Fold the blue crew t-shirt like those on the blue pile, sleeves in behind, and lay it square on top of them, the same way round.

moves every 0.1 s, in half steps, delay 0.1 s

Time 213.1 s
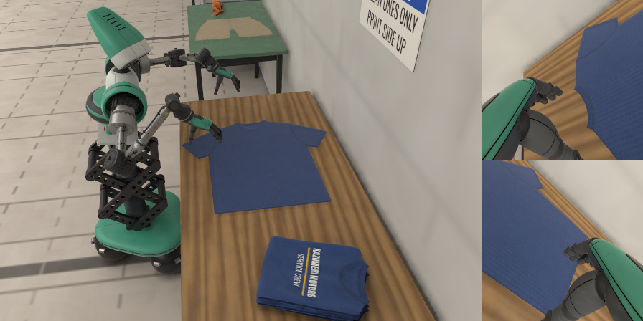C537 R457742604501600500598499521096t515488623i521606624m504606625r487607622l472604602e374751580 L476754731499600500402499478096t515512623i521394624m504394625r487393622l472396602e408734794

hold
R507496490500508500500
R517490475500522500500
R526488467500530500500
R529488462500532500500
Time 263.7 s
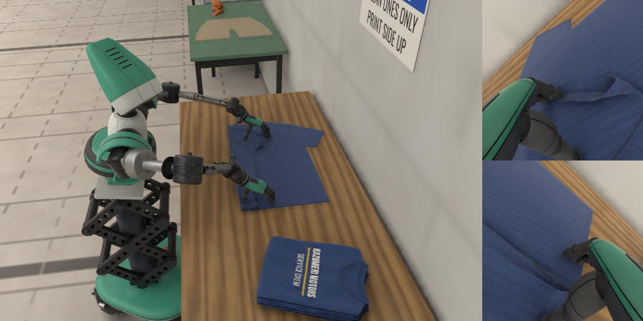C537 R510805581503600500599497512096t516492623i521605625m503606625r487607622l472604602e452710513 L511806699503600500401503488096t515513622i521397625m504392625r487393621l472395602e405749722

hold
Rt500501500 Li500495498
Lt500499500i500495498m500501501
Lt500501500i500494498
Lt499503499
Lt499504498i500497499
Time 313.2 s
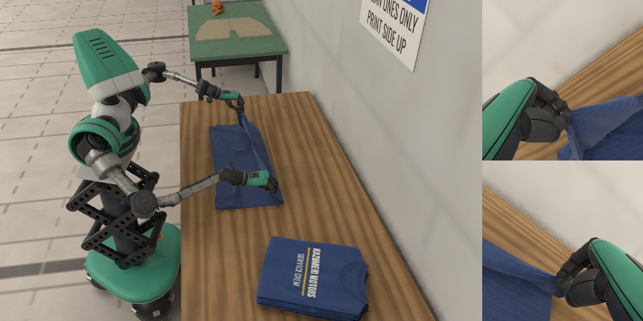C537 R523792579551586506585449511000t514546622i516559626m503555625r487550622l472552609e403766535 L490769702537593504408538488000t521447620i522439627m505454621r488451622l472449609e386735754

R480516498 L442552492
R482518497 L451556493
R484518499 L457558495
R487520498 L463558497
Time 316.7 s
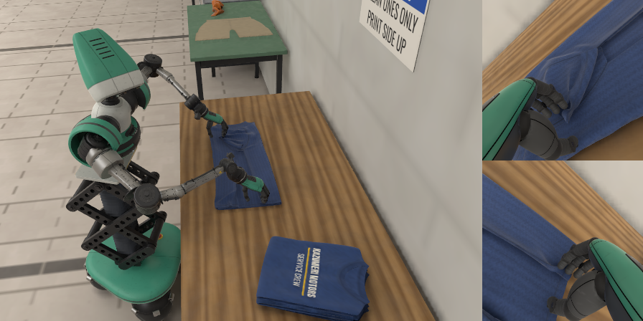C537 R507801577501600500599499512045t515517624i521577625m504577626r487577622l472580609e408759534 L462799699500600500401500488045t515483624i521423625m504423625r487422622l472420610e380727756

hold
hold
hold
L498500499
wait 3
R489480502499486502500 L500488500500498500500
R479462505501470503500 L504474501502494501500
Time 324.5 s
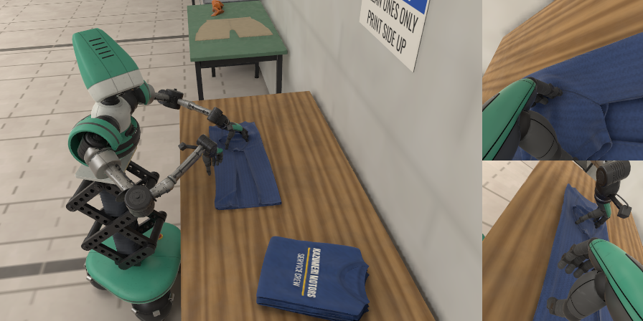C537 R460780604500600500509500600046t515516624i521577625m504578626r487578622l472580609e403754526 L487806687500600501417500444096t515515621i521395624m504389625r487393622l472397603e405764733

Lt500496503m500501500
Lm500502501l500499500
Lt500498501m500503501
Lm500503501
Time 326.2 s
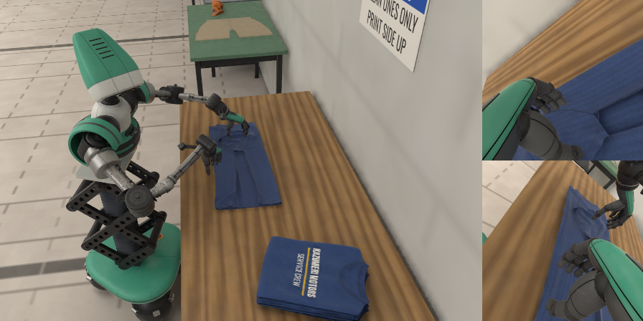C537 R459780605500600500507500600050t515515624i521579625m504579626r487580622l472582609e403754526 L488788679499600500403499476063t515496625i521417625m504417626r487417621l473416609e408759735

R491500503 L508478464498530499500t500488499i500509499m500505499l500502500
R489498505500498500500 L506480463500530500500t500499500i500502500m500501500
R489498505500496500500 L505482462500530500500t500497500i500502500m500501500
R489500505 L505484465500528500500t500501500i500497500m500498500
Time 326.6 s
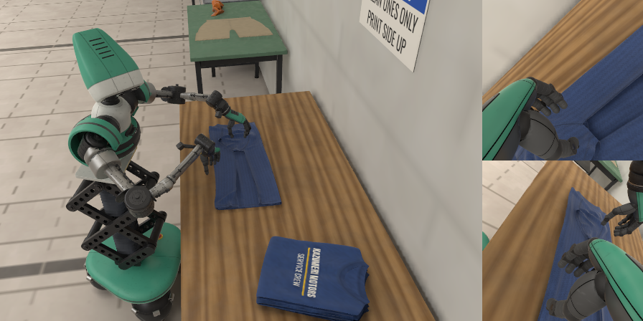C537 R457780606500600500506500600050t515515624i521579625m504579626r487580622l472582609e403755526 L490783671499600500400499499046t515484624i521424625m504422625r487420621l473419609e411758733

R492500504 L504490476500518500500i500498500m500499500e511492495
hold
hold
hold
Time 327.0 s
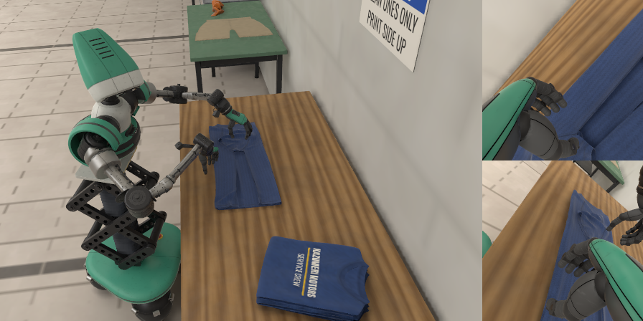C537 R456780607500600500505500600050t515515624i521579625m504579626r487580622l472582609e402755526 L491781666499600501401499513049t515485624i521421625m504421625r487420621l473419609e413757731

R496500502500498500500 L503494482500512500500
R489500505 L507490466500526500500
R487500505500496500500 L508490457500530500500
R487498505500496500500 L506492456500530500500
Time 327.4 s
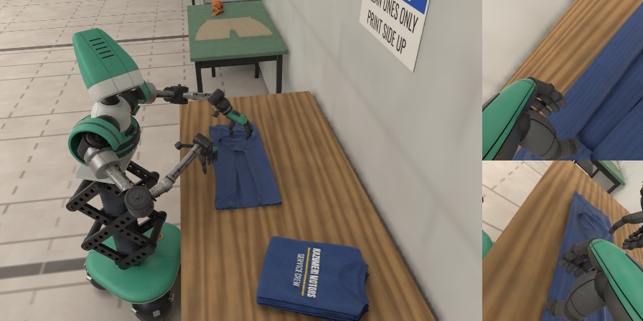C537 R455780608500600500504500600050t515515624i521579625m504579626r487580622l472582609e402755525 L491780662499600500402499522050t515485624i521421625m504421625r487420621l473419609e415757730

R488498506500496500500 L506494456498530499500
R487500508 L508496457498530499500
R485500507500496500500 L508498457500530500500
R487500505500496500500 L506498456500530500500
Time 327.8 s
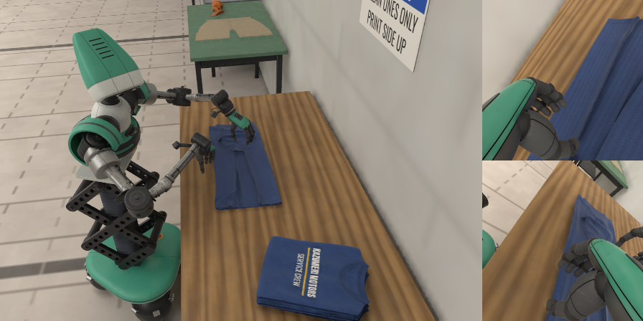C537 R452780609500600500501500600050t515515624i521579625m504579626r487580622l472582609e402755525 L493779653499600500410499543050t515485624i521421625m504421625r487420621l473419609e419757725

R487498505500496500500 L506500456500530500500
R488498506 L508498457498530499500
R488500506500498500500 L507500459498530499500
R488500506500496500500 L507500459500530500500
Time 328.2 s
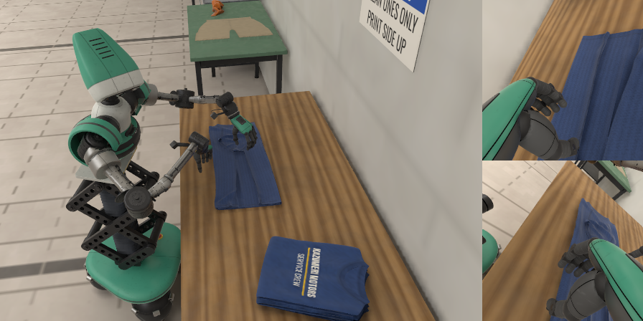C537 R449780610500600499498501600050t515515624i521579625m504579626r487580622l472582609e402756525 L495779643499600500422499563050t515485624i521421625m504421625r487420621l473419609e423757718

R487498505 L507500459500530500500
R487498505500498500500 L507498459498530499500
R489500505500498500500 L506498460498530499500
R491500506500496500500 L505500462500530500500
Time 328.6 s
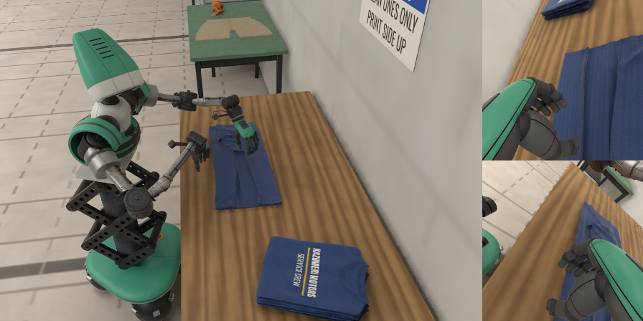C537 R446780611500600499496501600050t515515624i521579625m504579626r487580622l472582609e402756525 L497779634499600500438499579050t515485624i521421625m504421625r487420621l473419609e428756711

R491500506 L505500465500530500500
R491500503 L507500466500530500500
R491500503500498500500 L506498467500530500500
R493498503 L504498469498530499500
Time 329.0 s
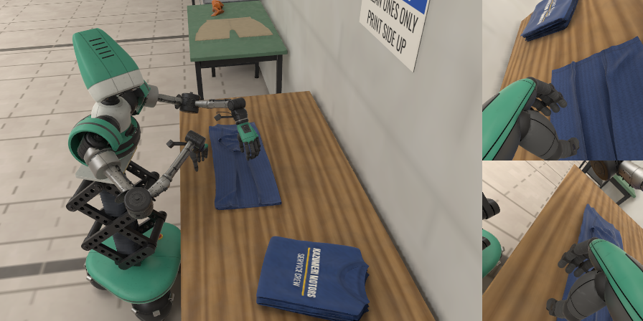C537 R445780613500600499495501600050t515515624i521579625m504579626r487580622l472582609e402756525 L498779626499600501458499591050t515485624i521421625m504421625r487420621l473419609e431755703

R495498504 L505500472499530497500
R496500502502498501500 L505500475501530498500
R496500502 L504498476500530500500
R497500501500500500500 L504500481500528500500
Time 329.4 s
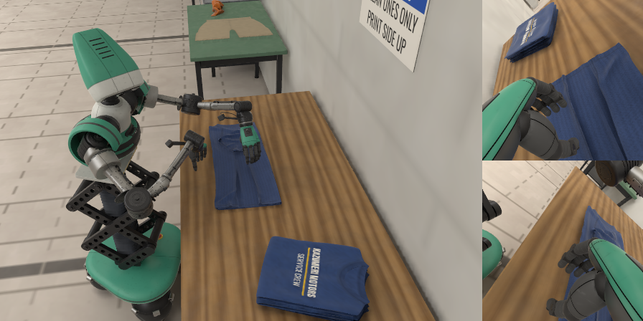C537 R443780613500600500493500600050t515515624i521579625m504579626r487580622l472582609e401756526 L499779620500600501480499598050t515485624i521421625m504421625r487420621l473419609e435752694

L504500488500516500500
hold
hold
L499498502
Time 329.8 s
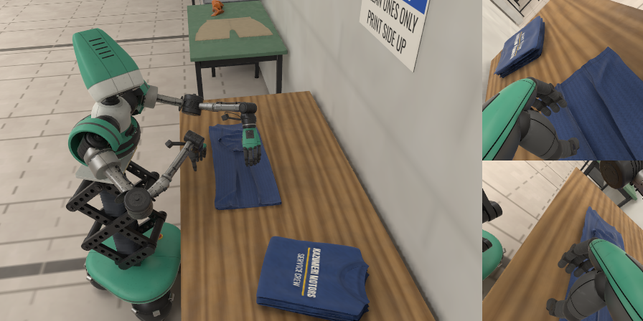C537 R443780613500600500493500600050t515515624i521579625m504579626r487580622l472582609e401757526 L500779617500600501493499600050t515485624i521421625m504421625r487420621l473419609e436749689

hold
B504495501
B510486503
B518477504
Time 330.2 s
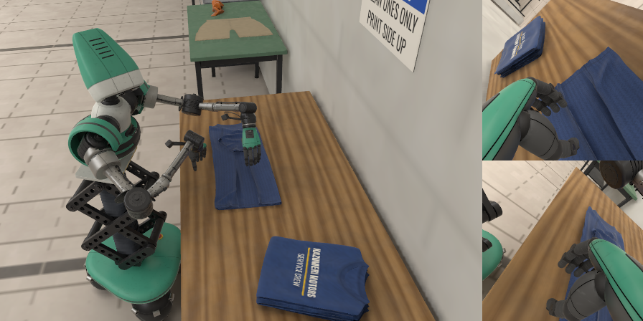C537 R443780613500600499493501600050t515515624i521579625m504579626r487580622l472582609e402757525 L500779617500600500492500600050t515485624i521421625m504421625r487420621l473419609e436749688

B524469505
B529462507
B532457508
B534455508
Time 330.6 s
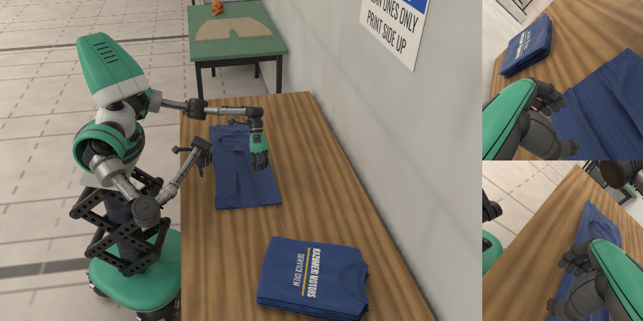C537 R452780601500600500491500600050t515515624i521579625m504579626r487580622l472582609e412757512 L509779606500600500491499600050t515485624i521421625m504421625r487420621l473419609e444750676

B534456508
B532458508
B529463507
B524469506
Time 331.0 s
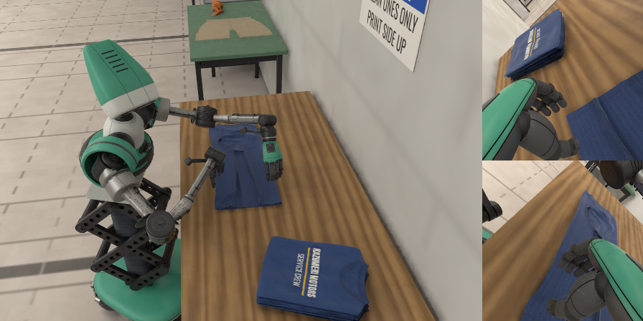C537 R466780582500600500489500599050t515515624i521579625m504579626r487580622l472582609e427756493 L522779589500600501488499599050t515485624i521421625m504421625r487420621l473419609e455749658

B517477504
B509487502
hold
R495496507
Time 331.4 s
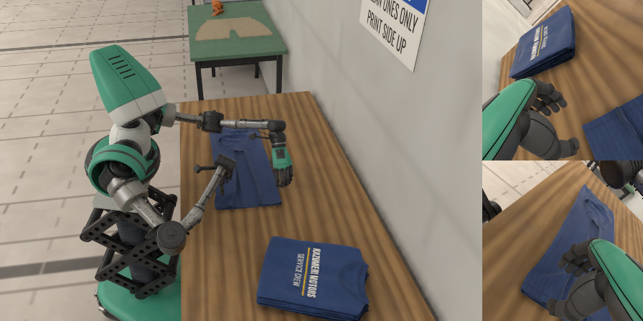C537 R473781573500600500488500599050t515515624i521579625m504579626r487580622l472582609e436757484 L529779580499600501487499599050t515485624i521421625m504421625r487420621l473419609e461749649

hold
hold
hold
hold
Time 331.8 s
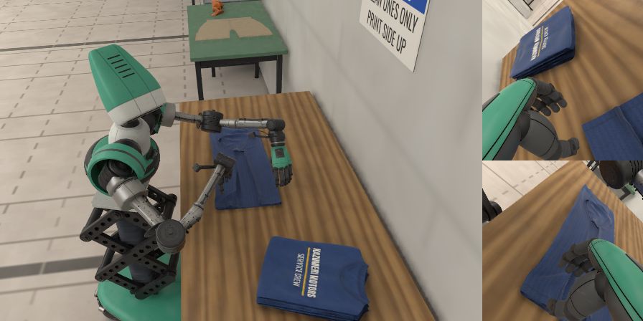C537 R473780574500600500488500599050t515515624i521579625m504579626r487580622l472582609e436756484 L529779581500600501487499599050t515485624i521421625m504421625r487420621l473419609e461749649

hold
hold
hold
hold
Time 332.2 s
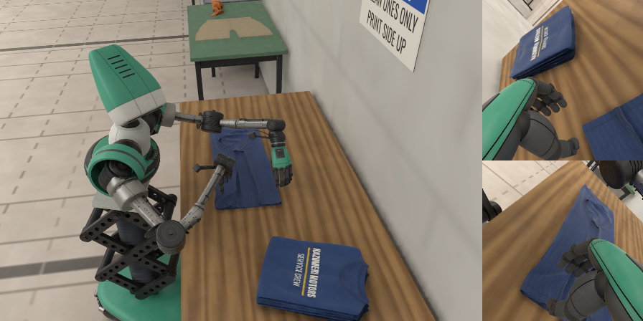C537 R473780573500600500488500599050t515515624i521579625m504579626r487580622l472582609e436756483 L529779580500600501487499599050t515485624i521421625m504421625r487420621l473419609e461749649

R497520501504500501500 L497522498
R495542504509500501500 L494546498503502499500
R494556505510500502500 L492562497507502500500
R493560507509500501500 L493564495509500501500
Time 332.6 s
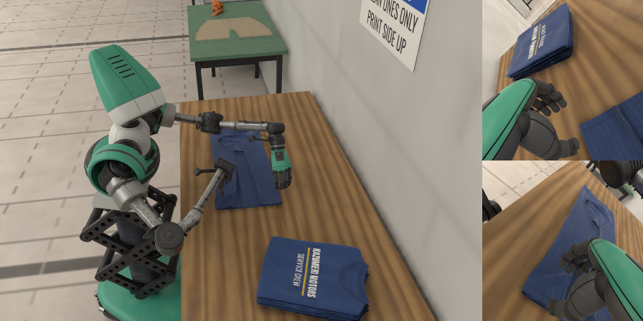C537 R472785574500600503488497599050t515515624i521579625m504579626r487580622l472582609e433759483 L528784580500600501488498599050t515485624i521421625m504421625r487420621l473419609e461752649

R494562505509500501500 L493566495506500502500
R495558504510500500500 L496562499504500501500
R496548502 L498552499
R499536502 L498540499
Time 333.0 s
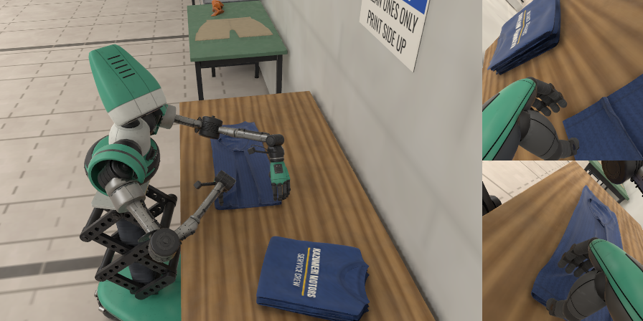C537 R471798575499600510488490599050t515515624i521579625m504579626r487580622l472582609e428764482 L527798580499600506488493599050t515485624i521421625m504421625r487420621l473419609e459756647

R500520500 L498522499
hold
R499500502
R499498502
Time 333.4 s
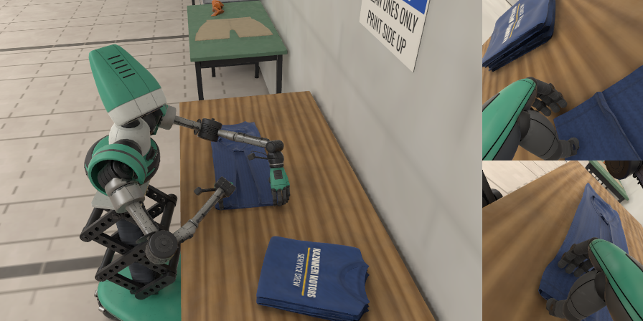C537 R471803575499599510488490599050t515515624i521579625m504579626r487580622l472582609e426766482 L527804580499600507488493599050t515485624i521421625m504421625r487420621l473419609e458758646

hold
L500500500
R500502500 L500502500
R500504500 L499504502
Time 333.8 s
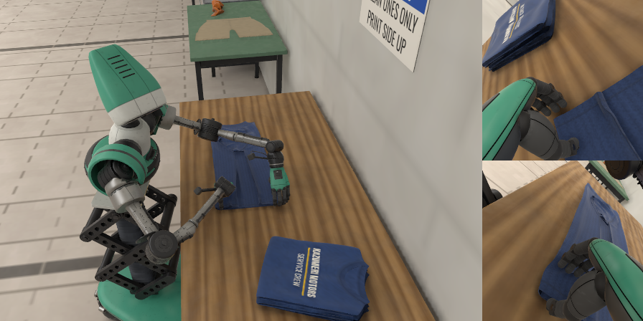C537 R471803575499599510488490599050t515515624i521579625m504579626r487580622l472582609e427766482 L527804580499600507488493599050t515485624i521421625m504421625r487420621l473419609e458758646

R499506502 L499506502
R499506502 L500506500
R499506502 L500506500
R500504500 L500506500
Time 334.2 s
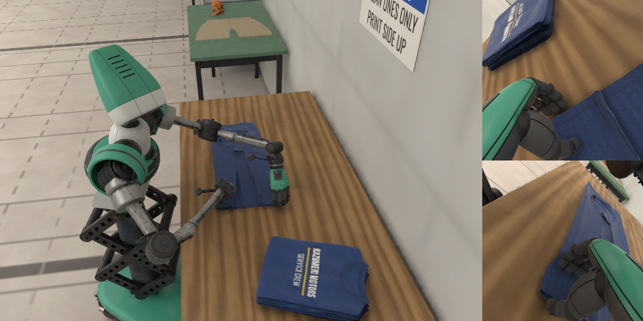C537 R471804576499599510488490599050t515515624i521579625m504579626r487580622l472582609e426767482 L527805580499600507488493599050t515485624i521421625m504421625r487420621l473419609e458759646

R500504500 L499506502
R500506500 L499504502
R500506500 L500504500
R500506500 L500506500
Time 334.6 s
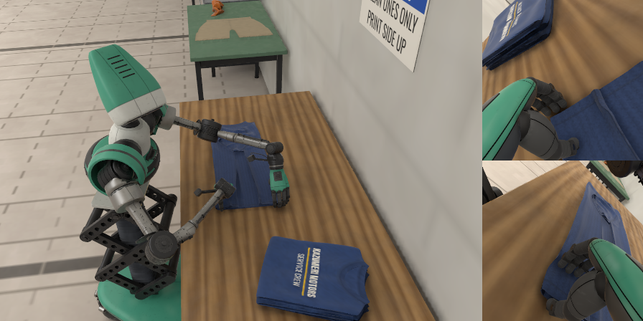C537 R471805576499599510488490599050t515514624i521579625m504579626r487580622l472582609e426767482 L527806580499600507488493599049t515485624i521421625m504421625r487420621l473419609e458759646

Rt501500500 L500508500
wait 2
Rm500499500r500498500l500497500 L501508503r500503500l500502500
R501506503t501506500i499497500m500498500r500494500l500494500 L499508504t500495500i500502500m500501500r500507500l500506500
Rt501514498i499493499m500496499 Lt500488499i500506500m500503500
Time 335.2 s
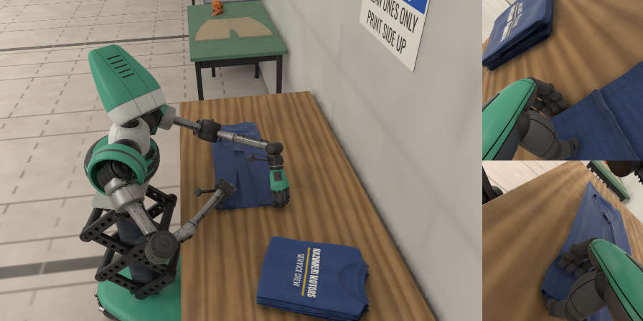C537 R471805576499600510488490599050t515514624i521579625m504579626r487579622l472581609e426767483 L527806580499600506488494599049t515486624i521422625m504421625r487420621l473419609e458759646

R499504504t502525495i499488498m500493498 L500506507t501478496i500511499m500506499
Rt503534490i500483496m500490497r500497500l500497500 Lt502479496i500513499m500506499r500502500l500502500
R501502506t502524492i500486497m500490498r500495500l500495500 L500506507t503471490i500518496m500510498r500504500l500504500
R499502504t501510498i500491499m500492500r500493500l500493500 L498506506t502481494i500514497m500509499r500506500l500506500
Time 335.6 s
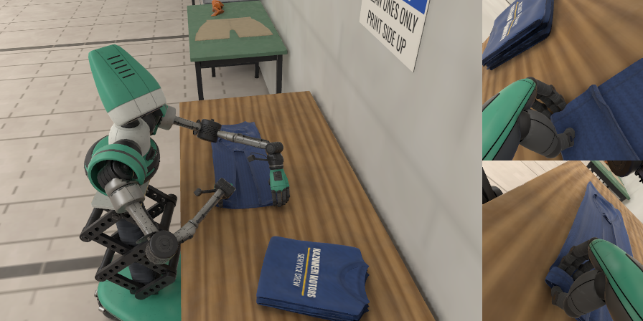C537 R471806576499599510488490599017t516537620i520567623m504571624r487573622l472575609e427767483 L527806581499600506488494599025t516468622i521430624m504426624r487427622l472425609e458759647

R499502504t499497503i500497501r500493500l500493500 Lt500492498i500508498m500507499r500507500l500507500
R499504504t499495504i500498501m500498501r500495500 L499502504t499502502i500503500m500504500r500507500l500507500
R499506504t499492504i500501501m500501501r500499500l500499500 L499504504t499506503i500502501m500502501r500506500l500505500
Rt499488504i500503501 L499506504t499507504i500501501l500504500
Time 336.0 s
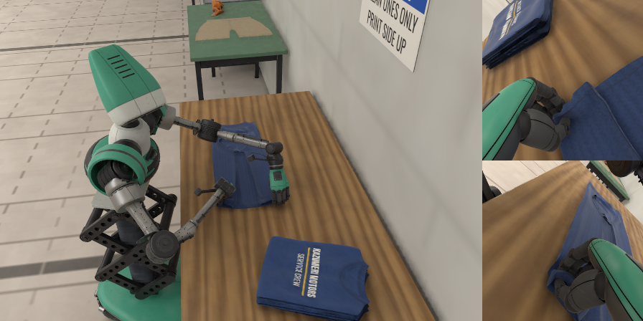C537 R471806577499599510488490599005t516543620i521562624m504564624r487565622l472567609e427768484 L527807581499600506488493599003t517455618i521438623m504435623r487434622l472432609e457760647

R499506504t499486504i500505502m500503502r500502500l501502500 L500506507t499508503i500500501r500503500l500503500
R499506504t499491503i500504501r500499500l501499500 Lt499506503r500503500l500503500
R501506503t499490503i501502501m500500501r500499500l500499500 L500508507t499506502
R501506503t499494502i501498500m500497500r500497500l500497500 L500508507t500503501i500501500m500501500
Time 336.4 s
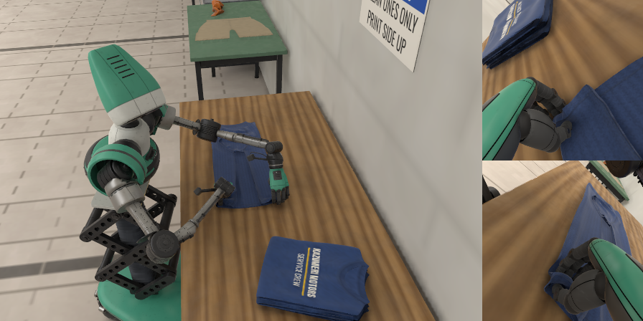C537 R470806578499599511488489599015t515536622i521565625m504566625r487566622l473568609e427768484 L527806582499600506488494599008t516461621i521438624m504436624r487439622l472437609e457760648

R501508503t500499501i500498500m500499500r500495500l500495500 L502508508t500497499i500504499m500503500l500501500
R501508503t501509497i499493498m500497499l500495500 L502508508t501491497i500507498m500504499
R501506503t502520493i499489496m500495498r500496500 L500506510t502482493i499512496m500506498r500501500
Rt503527488i499485494m500492497l500498500 Lt503480491i499513496m500507498l500501500
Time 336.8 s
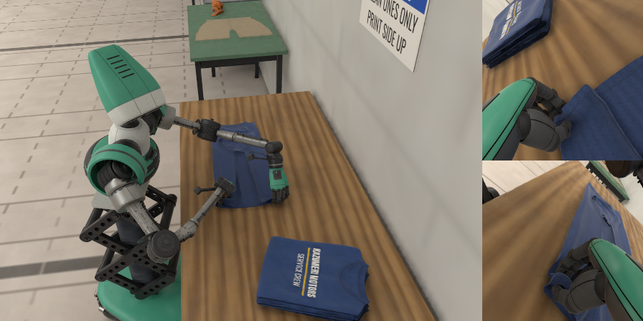C537 R470806579499599510488490599012t515536623i521562625m504564625r487561622l472563609e428768485 L526807583499600506488494599004t516458621i521441624m504438624r487441622l472439609e457760648

R501504503t503524488i500486495 L501506506t503479489i499515494m500507497r500502500
R499504504t503524487i500484494m501493497r500499500l500499500 L501506506t503478489i500516494m500507498r500502500l500502500
R499504504m501493498r500499500l500498500 L500506507t503477488i500517494m501507498r500502500l500503500
R499504504t503524487i499482493r500498500 L500506507r500502500
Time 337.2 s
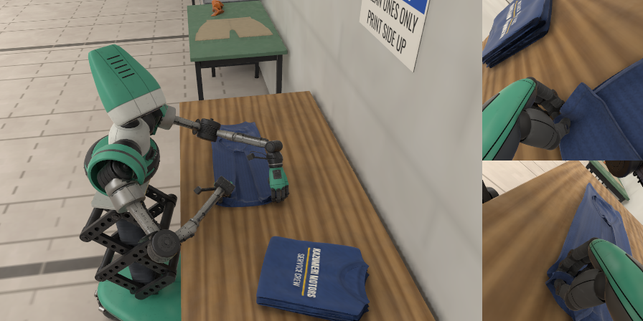C537 R470806580499599511488489599001t516544620i521560624m504560623r487559622l472561609e428768485 L526807584499600506488494599000t516455620i521441624m504442623r487442622l472440609e457760649

R499506504m500493498 L500506507t503477487i498519493m501508497r500502500l500503500
R499506504t503525487m500492497r500498500l500499500 L500506507t503476487r500502500
Ri499481493l500499500 Li497519492m500508497r500502500
Li498520492m500509497r500502500l501501500
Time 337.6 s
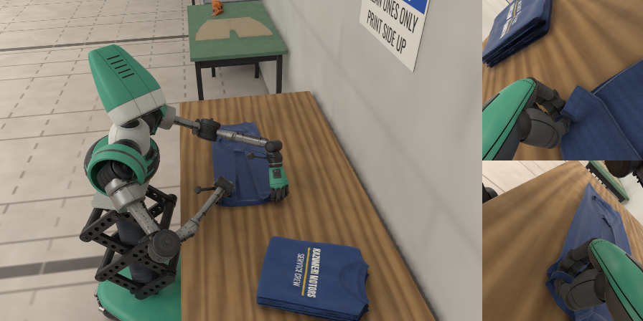C537 R470806581499599511488489599001t517544621i521560624m504559624r487557622l472559609e428769486 L526806584499600506488494599000t516454620i522442625m505442624r487445622l472443609e457760650

Rm500492497l500499500
R499506502499500502500t503526486r500499500l500499500 Lt504475486r500501500l500501500
Ri497481492 Lt504475486m500509496r500502500l500502500
Rm500491497l500499500
